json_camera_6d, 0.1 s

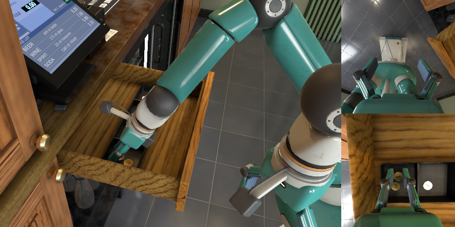R -142 103 806, -53 56 63, 22 -63 75, 22. L 148 159 457, -9 74 66, -52 -60 61, 96. Camera 650, 9 -75 -66
{"right": {"position": [-0.142, 0.103, 0.806], "rotation": [-0.818, -0.534, -0.214, 0.217, -0.630, 0.745], "gripper": 0.022}, "left": {"position": [0.148, 0.159, 0.457], "rotation": [-0.852, 0.286, -0.438, -0.515, -0.604, 0.608], "gripper": 0.096}}

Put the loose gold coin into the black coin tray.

{"right": {"position": [-0.142, 0.106, 0.809], "rotation": [-0.820, -0.533, -0.208, 0.220, -0.630, 0.745], "gripper": 0.038}, "left": {"position": [0.148, 0.159, 0.457], "rotation": [-0.852, 0.285, -0.439, -0.515, -0.604, 0.608], "gripper": 0.096}}
